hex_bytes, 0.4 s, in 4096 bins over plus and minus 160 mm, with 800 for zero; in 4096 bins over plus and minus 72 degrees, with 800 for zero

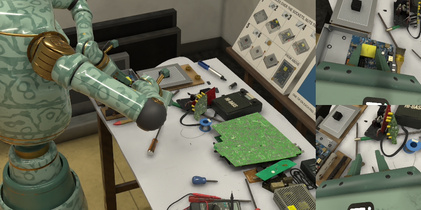R 23 1060 1589, 32 68 66, 90 1 -44, 37. L -132 1060 1747, 63 73 25, 37 0 -93, 37. Base. Camera 1159, 0 56 83, 100 0 0

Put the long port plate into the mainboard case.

7A25418156BD7D5948B3E8374398B9805807808FEE800800800
